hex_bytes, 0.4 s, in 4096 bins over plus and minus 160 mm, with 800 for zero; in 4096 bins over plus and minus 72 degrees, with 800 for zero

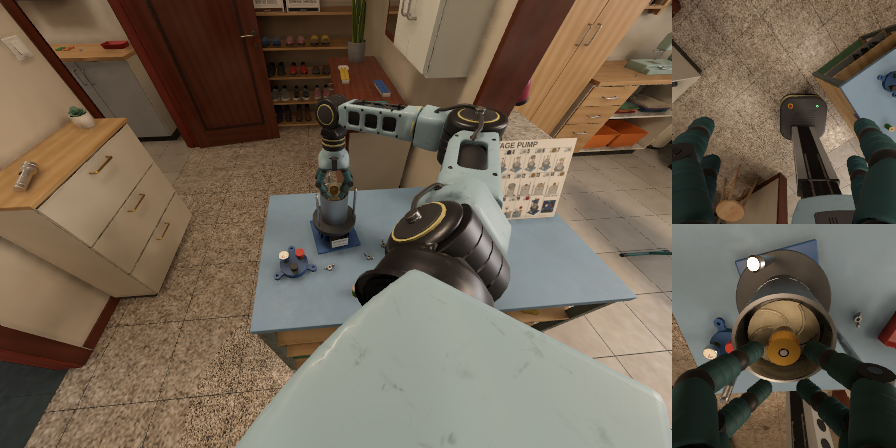R -5 462 518, 1 98 -18, 100 0 5, 32, tips 19 -24 131, 19 24 132, -19 19 130, -19 -19 130. L -424 136 -17, 0 100 0, 55 0 84, 112, tips 19 66 131, 19 -66 131, -19 -66 131, -19 66 131. Base. Head -57 50. Camera 696, 0 77 64, 100 0 0

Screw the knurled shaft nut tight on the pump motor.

82F88E7FC7467FE3F3B9B800800800800800800800800800800800800800800800800800800000800800800800800800800800800800800800800800800800800
